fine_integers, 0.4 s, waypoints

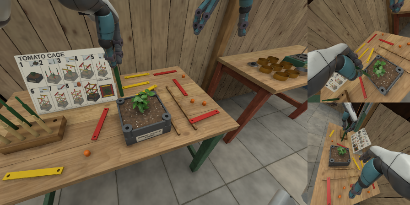R 523 -481 394, 0 -1 -100, 71 71 -1, 119, tips 21 -14 152, 30 130 154, 6 130 154. L 599 -127 346, -1 1 -100, -85 52 2, 2, tips 22 -45 153, 34 -66 154, 9 -69 154. Base. Head -32 43. Camera 248 -44 494, 62 -39 -68, -53 -85 0
52319,-48132,39386,11977,29036,-115,11900,2139,-1353,15193,2990,12963,15359,577,13030,15450,59919,-12702,34635,15356,-27330,-250,236,2190,-4498,15282,3377,-6636,15436,878,-6912,15439,0,0,0,-5635,7537

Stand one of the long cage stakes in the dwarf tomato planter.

52324,-48163,39369,11977,29029,-92,11900,2125,-1344,15195,2996,12954,15362,572,13021,15453,52889,-22862,34089,15306,-27286,-31,0,2224,-5364,14979,3282,-6229,15288,840,-6373,15212,-5,-1,1,-5610,7531
